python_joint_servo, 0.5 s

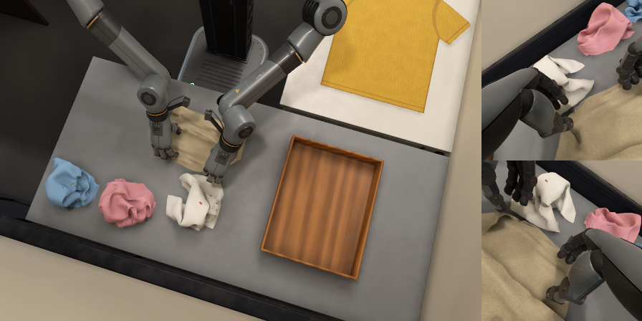R joints 52 20 -94 67 22 -39 95, 571 53 28, -10 17 -98, 99 11 -8, 56, tips 17 11 124, 27 83 125, 6 83 124, -16 83 121. L joints 23 40 -49 82 27 -36 46, 612 197 62, -1 -18 -98, -100 9 -1, 24, tips 17 -26 124, 25 -67 125, 6 -68 125, -14 -67 121. Torso joints 820. Base. Camera 787 349 1165, -19 -6 -98, -30 95 0
right.servo_j([0.911, 0.343, -1.639, 1.177, 0.378, -0.688, 1.657])
right.gripper.move(0.056)
right.move_thumb(0.017, 0.011, 0.124)
right.move_index(0.027, 0.083, 0.125)
right.move_middle(0.006, 0.083, 0.124)
right.move_ring(-0.016, 0.083, 0.121)
left.servo_j([0.400, 0.704, -0.853, 1.428, 0.473, -0.622, 0.809])
left.gripper.move(0.024)
left.move_thumb(0.017, -0.026, 0.124)
left.move_index(0.025, -0.067, 0.125)
left.move_middle(0.006, -0.068, 0.125)
left.move_ring(-0.014, -0.067, 0.121)
torso.move(0.820)
base.move(0.000, 0.000, 0.000)

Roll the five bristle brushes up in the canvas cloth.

right.servo_j([0.902, 0.332, -1.636, 1.157, 0.373, -0.678, 1.654])
right.gripper.move(0.055)
left.servo_j([0.046, 0.432, -0.569, 1.463, -0.370, -0.517, 1.191])
left.move_middle(0.006, -0.067, 0.125)
left.move_ring(-0.015, -0.067, 0.121)
